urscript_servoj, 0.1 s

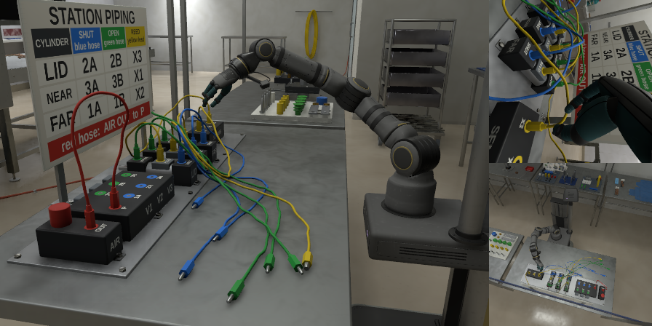R joints 46 59 101 63 -57 58 -50, 641 38 133, 55 -10 -83, 41 90 16, 12, tips 13 22 104, 13 57 106, 5 36 62. Torso joints 349. Base. Camera 295 1216 357, 19 -93 -31, -98 -20 0
servoj([0.8070, 1.0268, 1.7702, 1.1017, -0.9933, 1.0058, -0.8676])
rq_move(215)
set_thumb([0.013, 0.022, 0.104])
set_index([0.013, 0.057, 0.106])
set_middle([0.005, 0.036, 0.062])
set_torso([0.349])
set_base([0.000, 0.000, 0.0000])

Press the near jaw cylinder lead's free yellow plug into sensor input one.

servoj([1.0205, 0.9423, 1.8959, 1.3174, -0.9292, 1.0126, -0.7695])
rq_move(217)
set_index([0.012, 0.056, 0.106])
set_middle([0.005, 0.037, 0.063])
set_base([0.000, 0.000, 0.0001])
